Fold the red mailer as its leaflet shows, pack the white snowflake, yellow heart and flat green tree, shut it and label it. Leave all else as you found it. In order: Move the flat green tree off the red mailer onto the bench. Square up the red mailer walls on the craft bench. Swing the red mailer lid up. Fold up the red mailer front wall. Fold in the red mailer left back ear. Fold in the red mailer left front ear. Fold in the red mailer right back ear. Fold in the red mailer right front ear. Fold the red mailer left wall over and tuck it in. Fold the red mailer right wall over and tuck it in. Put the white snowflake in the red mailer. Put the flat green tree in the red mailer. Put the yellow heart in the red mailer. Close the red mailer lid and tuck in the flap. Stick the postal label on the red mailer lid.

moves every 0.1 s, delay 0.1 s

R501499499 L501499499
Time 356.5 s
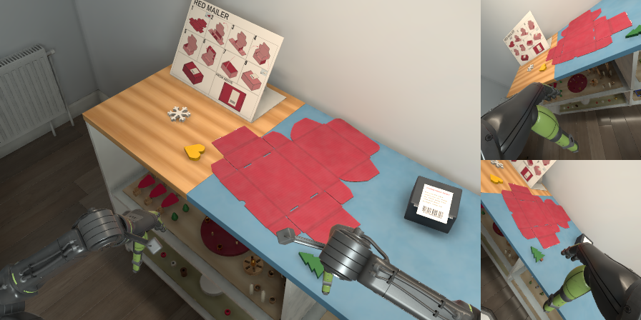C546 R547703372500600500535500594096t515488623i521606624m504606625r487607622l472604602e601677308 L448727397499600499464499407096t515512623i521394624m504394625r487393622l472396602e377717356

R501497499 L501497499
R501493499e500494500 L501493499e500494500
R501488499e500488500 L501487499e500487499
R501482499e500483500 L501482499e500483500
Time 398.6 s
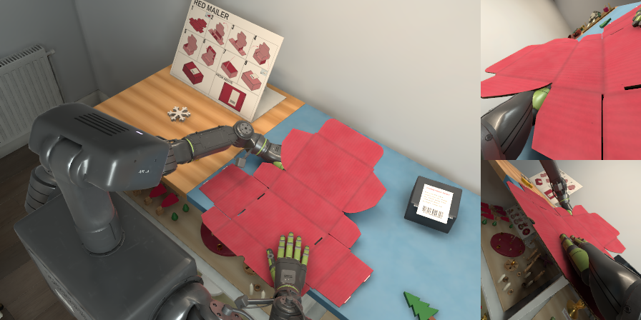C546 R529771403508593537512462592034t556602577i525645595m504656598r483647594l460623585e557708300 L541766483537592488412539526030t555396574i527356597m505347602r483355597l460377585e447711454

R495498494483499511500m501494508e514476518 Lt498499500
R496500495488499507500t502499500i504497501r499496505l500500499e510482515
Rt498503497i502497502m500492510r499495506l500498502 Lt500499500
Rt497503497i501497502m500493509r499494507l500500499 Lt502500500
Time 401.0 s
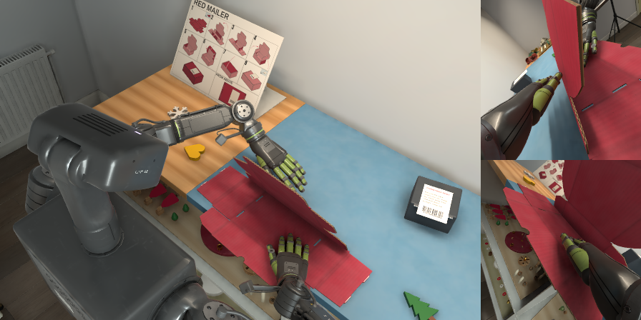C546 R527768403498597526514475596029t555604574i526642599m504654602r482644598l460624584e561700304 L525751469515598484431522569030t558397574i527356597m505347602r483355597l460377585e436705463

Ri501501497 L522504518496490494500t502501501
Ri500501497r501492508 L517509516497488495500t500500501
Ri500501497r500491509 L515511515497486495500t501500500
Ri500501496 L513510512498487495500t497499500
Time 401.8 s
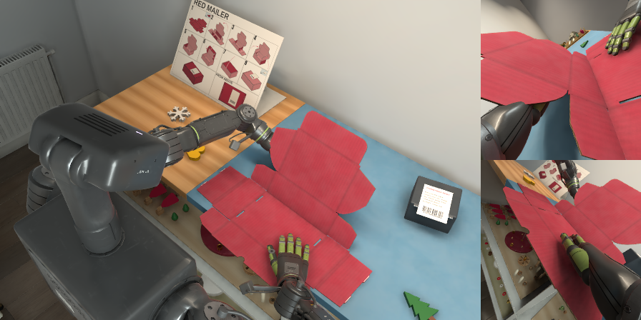C546 R527768402498597526514475596030t555604574i527643595m505654601r483645597l460624584e561700304 L538756480531593481420537547029t556396574i527356597m505347602r483355597l460377585e452703455

hold
Ri500500501m500485514
Rr499492508 L498499500
hold
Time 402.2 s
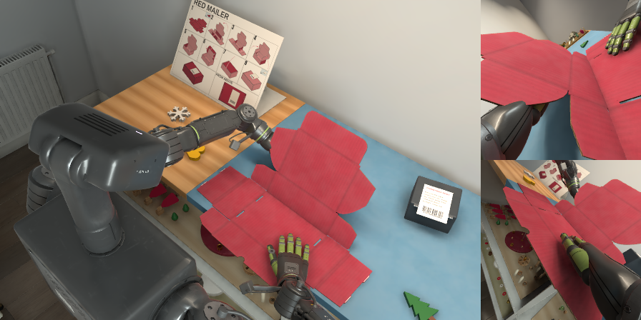C546 R527768402498597525514475596030t555604574i527644597m505654601r483645597l460624584e561700304 L538756480531593481420537547029t556396574i527356597m505347602r483355597l460377585e452702455

Rm500485514
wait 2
L501509506501492502500
Rm500485515 L500517514502485503500
L490515522502485503500
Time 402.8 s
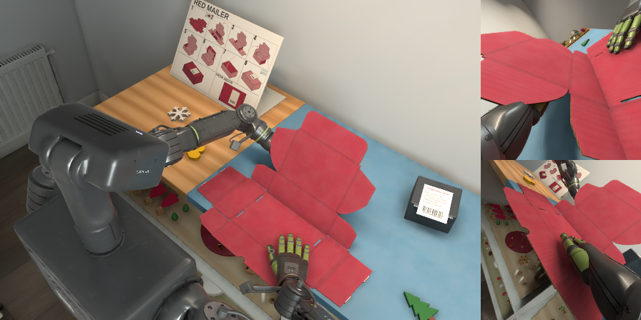C546 R527768402498597525514475596030t555604574i527644597m504654601r482645597l460624584e561700304 L538757481531594483417535544029t556396574i527356597m505347602r483355597l460377585e451704456

Rm500484515 L478507528501488503500
Rm501485514r500492508 L467499531501492503500e470500516
L460494531501495503500
Rm501484515 L457492531501496503500
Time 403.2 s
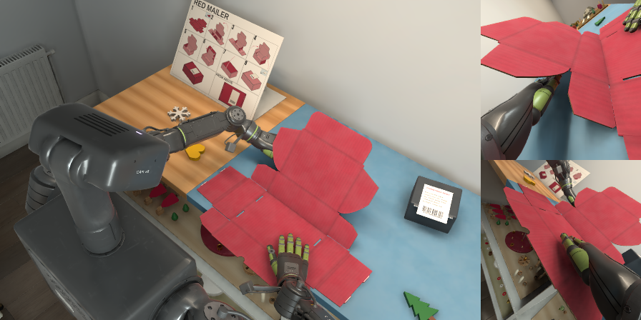C546 R527768402498597526514475596030t555604574i527644597m504654601r482645597l460624584e561700304 L530761493528595491409530528029t556396574i527356597m505347602r483355597l460377585e440707460

L458492531501497503500
L458491531501497504500
L459491528501497503500
L458492512501499502500
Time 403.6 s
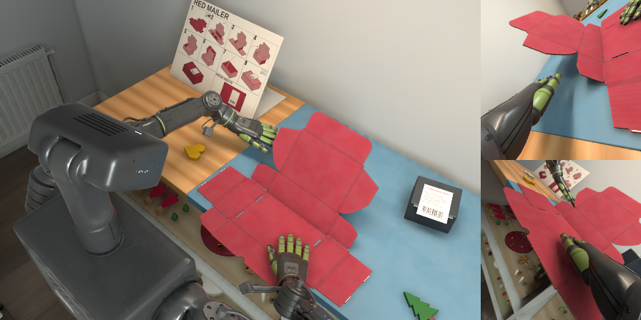C546 R527768402498597526514475596030t555604574i527644597m504654602r482645598l460624584e561700304 L511758507524597494406525524029t556396574i527356597m505347602r483355597l460377585e427705466

R498507495 L458492493500501501500e446502506
R497489495494501502500m500484515 L460493478500503500500e442502503
R495472495496501502500r500493507 L464494468499505499500e445501497
R491470497502503499500m500486511r500500501 L467493463499506499500
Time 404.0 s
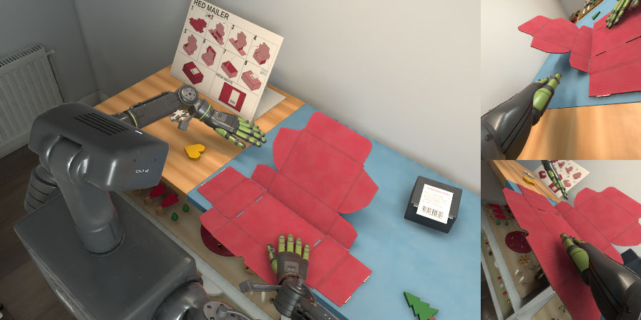C546 R527765402498597524515476596027t555604574i527644597m504649607r482640602l460624584e562699304 L493755507522597494406523524029t556396574i527356597m505347602r483355597l460377585e405705469

R486475500509505496500m500506495r500506494 L467492462500505499500
R483482501513506495500m500514488r500506493 L467493462500505499500
R483486502514506494500m500515487r500504495 L472494462499506499500
R483487503514507494500m500508491 L492499461500507501500
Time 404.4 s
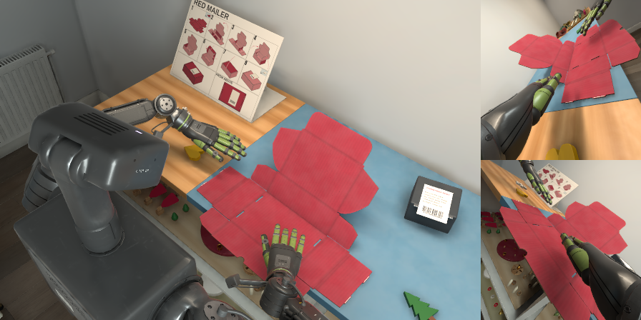C546 R522754402504593535520465591026t555604574i527644597m504645611r482642600l460624584e561701302 L478753491523597493408524532029t556396574i527356597m505347602r483355597l460377585e383703465

R484487503514507494500r500501499 L514503462501508504500
R485488503515506494500m500500499 L528505463501508505500e520505506
R486489502514506495500m500499500 L534505464502507505500e528506508
R491493500509504497500m500499500 L535505465502507505500e533509506
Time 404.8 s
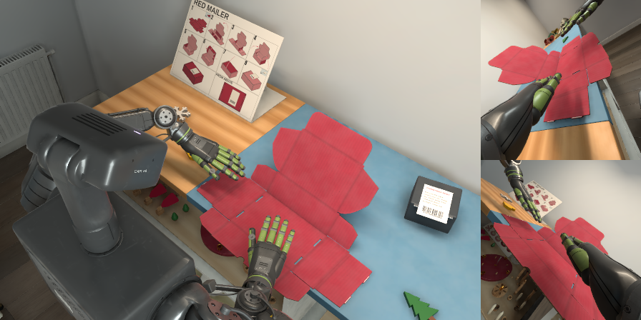C546 R515748405517583554524444579028t555604574i527644597m504650606r482645598l460624584e556713305 L480754474518598491412520542029t556396574i527356597m505347602r483355597l460377585e383703465

R496497499m500504495 L533504466502506504500e534509505
L520502479502504502500
L506500493
hold
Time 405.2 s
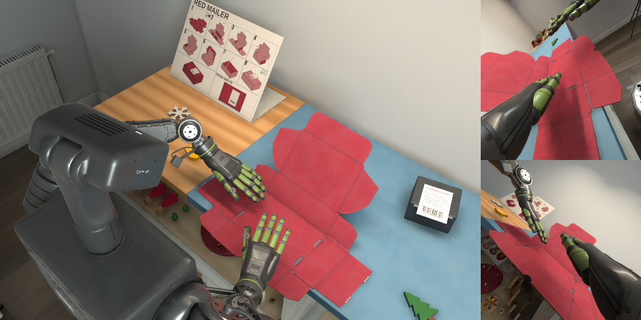C546 R513747405521578560526437573027t555604574i527644597m504649607r482645597l460624584e553718306 L493756461511599493414513550029t556396574i527356597m505347602r483355597l460377585e395707467

hold
R499499500
hold
L501499499
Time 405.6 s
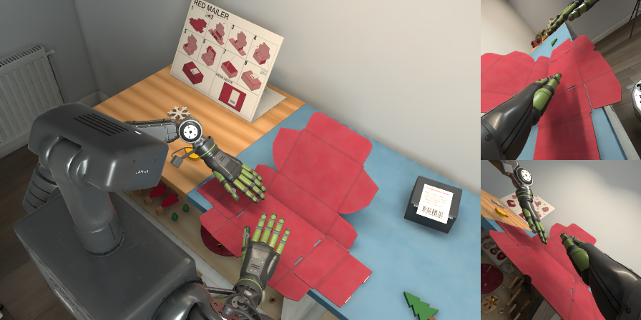C546 R513747405521578559526437573028t555604574i527644597m504650606r482645597l460624584e553718306 L493756462512599493415514550029t556396574i527356597m505347602r483355597l460377585e395707467

hold
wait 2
Rt503498501i500498502
Rt519481512i498490510m500498501r501498502
Rt522452530i496477520m500482512r502489510l502497504
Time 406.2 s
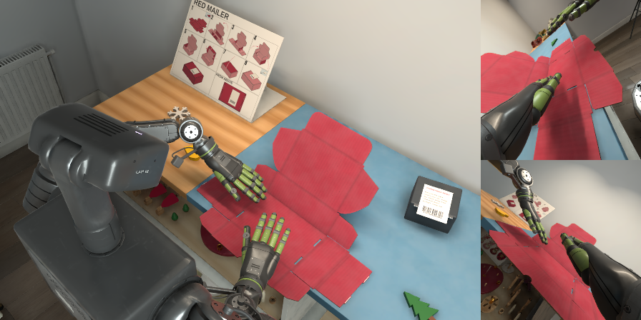C546 R513747405521578559526437573028t556604574i526643598m504650606r482645597l460624584e553718306 L493756461512599493415514550029t556396574i527356597m505347602r483355597l460377585e395707467

Rt501424544i495469522m500466517r503482515l505492509
Rt457409541i497477515m500463514r504475517l509485515
Rt445428522i498485508m499477506r503474514l510484514
Rt453456505i499492504m499488502
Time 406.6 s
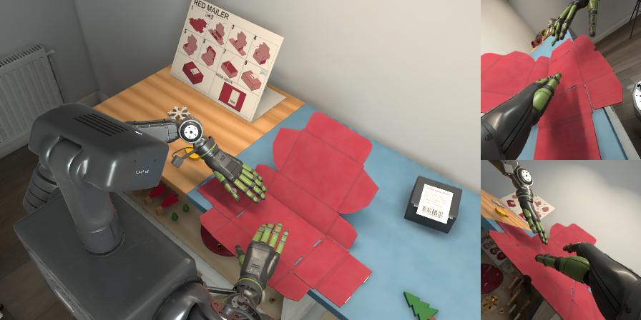C546 R513747405521578559526437573068t564533618i522614621m505618623r485627612l465617592e553718306 L493756461512599493415514550029t556396574i527356597m505347602r483355597l460377585e395707467

Rt478480497r501489505l503493505
Rt490492498m500497500
R499509499501502500500t495513500i500489501m500487500r500485501l501490505 L499506499
R498528498502506499500t497515501i500488501r500487500e489516504 L499517498
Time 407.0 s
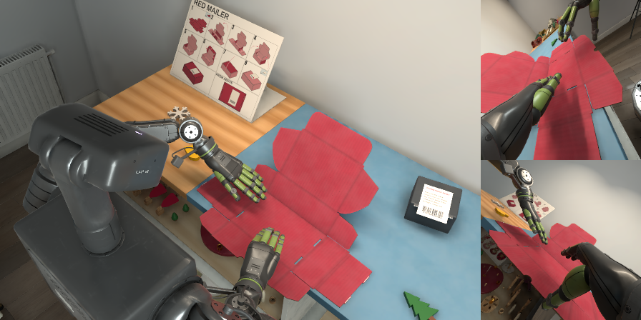C546 R513747405521578559526437573096t518489624i521604625m504607625r487608621l471604602e553718306 L493756462512599493415514550029t556396574i527356597m505347602r483355597l460377585e395707467

R498531499501506499500t499513501i500488500m500488500r500489500 L498525497
R499514501i500490500m500488500r500488500l501493503 L498527497
R500503502500501500500t500502500i500489500m500488500r500488500l501486503 L498521497
R500500502t500487498i500490500m500488500r500489500 L499509498i500502502
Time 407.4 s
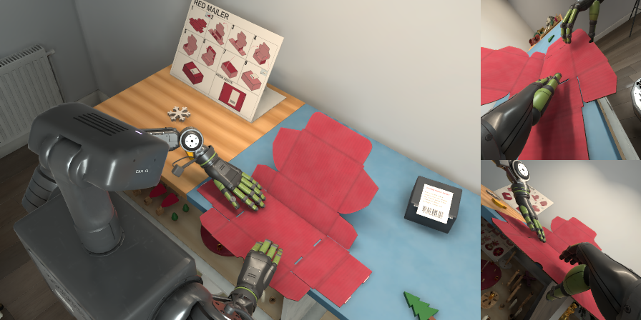C546 R512756405525577559530436571071t515505627i521590625m504592625r487593622l472595607e550723308 L493766461512599493415514550030t556396574i527356597m505346600r483355597l460377585e395711465

R501500502t500501500i500496500m500499500l500493501 Lm500501502r500499500
R502499502t500500499i500497500m500496500r500496500l500498500 Li500503502
R501499502t500507499m500498500 L499504498501500503500i500502501r500501502
R501500502t500505499 Lm500504506r500503503
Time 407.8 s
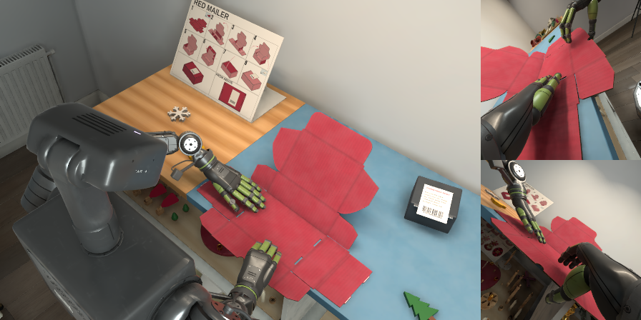C546 R513757407526577559530436570066t515502626i521581626m504583625r487582622l472583609e549723309 L493767461514599492415516550032t556396574i527355595m504343597r482353595l460377585e395712464

R501500502t500508499 Lm500505507
R500499503t500504500i500498500m500499500 Li500504505r500503503
R500499503t500512500i500492499m500496499 Li500504505r500503503
R501500502t500505500i501500500m501500500 Li500504505m499505506r500503503
